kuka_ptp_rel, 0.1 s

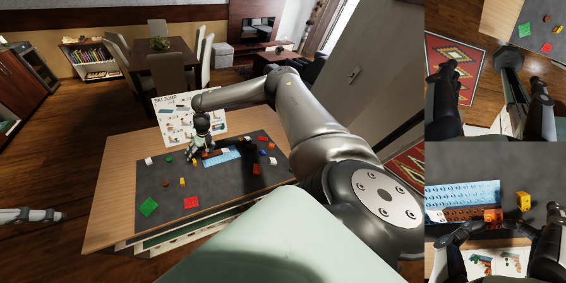R joints 95 41 -116 92 -66 3 64, 551 -262 68, 0 1 -100, 22 98 1, 25, tips 0 -24 129, 23 91 138, 0 19 131, -23 93 137. L joints -10 134 41 137 -66 45 -102, 351 250 384, 0 -1 -100, 0 -100 1, 126, tips 0 76 145, 23 -74 147, 0 -74 147, -23 -74 147. Torso joints 785. Base. Head -33 48. Camera 121 -43 690, 56 -36 -74, -54 -84 0

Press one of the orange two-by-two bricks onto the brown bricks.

R: PTP_REL {A1 -0.51, A2 0.10, A3 0.63, A4 -0.16, A5 -0.31, A6 -0.32, A7 -0.23}
R: GRIP(9.7)
R: SET_index({index_x 0.0, index_y -1.7, index_z 0.9})
